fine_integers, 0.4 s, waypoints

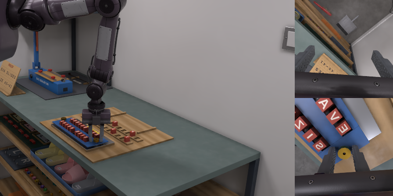R 109 -450 49, 1 0 -100, 26 -97 0, 31. L 443 319 364, 0 0 -100, 0 100 0, 110. Base. Camera -1256 -801 683, 95 10 -31, 13 -99 5
10890,-45002,4869,31125,4130,146,3123,44254,31932,36407,-13,-31404,-25,11000,0,0,0

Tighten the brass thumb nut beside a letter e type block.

10864,-45029,4881,31180,3722,141,23,44248,31925,36423,-14,-31417,-15,11000,-5,8,-1
